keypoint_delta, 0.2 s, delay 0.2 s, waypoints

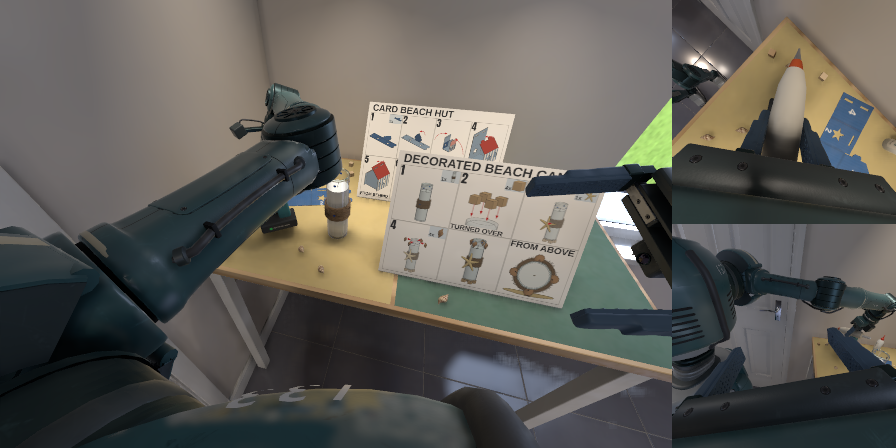R 194 167 153, -98 16 11, 6 -29 96, 110. L -181 397 563, -33 93 -15, -28 5 96, 38. Base. Camera 566, 0 69 73, 100 0 0

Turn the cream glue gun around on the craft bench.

R500501500 L509529504485491474503497494
